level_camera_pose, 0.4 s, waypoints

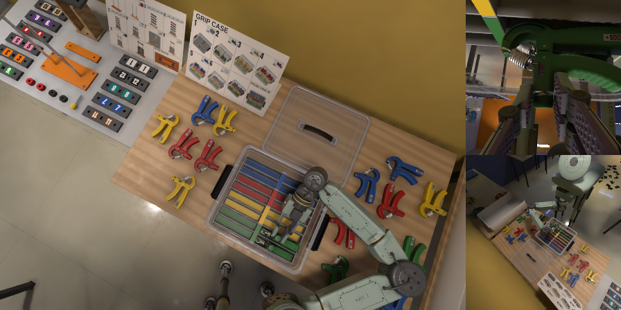R 165 952 -49, -40 57 -72, 89 6 -45, 22. Base. Camera 1090, 0 97 24, 100 0 0
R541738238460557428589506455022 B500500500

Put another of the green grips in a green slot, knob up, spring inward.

R541747238460557428589506455013
